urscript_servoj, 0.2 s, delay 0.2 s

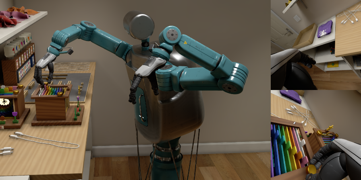R joints 135 41 -109 103 89 -58 42, 585 -140 155, 0 0 -100, 92 40 0, 21, tips 14 28 125, 24 65 126, 7 64 126. L joints 92 123 -32 130 104 -91 39, 297 469 246, 0 0 -100, -91 -42 0, 96, tips 15 12 123, 21 -106 124, 4 -106 125. Torso joints 178. Base. Camera 705 1598 638, -30 -91 -30, -95 31 1
servoj([2.3645, 0.7180, -1.8989, 1.8064, 1.5511, -1.0043, 0.7366]) # right
rq_move(199) # right
set_thumb([0.014, 0.028, 0.125]) # right
set_index([0.024, 0.065, 0.126]) # right
set_middle([0.007, 0.064, 0.126]) # right
servoj([1.6023, 2.1431, -0.5650, 2.2623, 1.8101, -1.5898, 0.6813]) # left
rq_move(0) # left
set_thumb([0.015, 0.012, 0.123]) # left
set_index([0.021, -0.106, 0.124]) # left
set_middle([0.004, -0.106, 0.125]) # left
set_torso([0.178])
set_base([0.000, 0.000, 0.0000])

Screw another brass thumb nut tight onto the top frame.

servoj([2.3757, 0.7025, -1.9132, 1.8211, 1.5091, -1.0287, 0.8470]) # right
rq_move(251) # right
set_thumb([0.018, 0.053, 0.116]) # right
set_index([0.022, 0.053, 0.122]) # right
set_middle([0.006, 0.052, 0.121]) # right
set_base([0.000, 0.000, 0.0004])
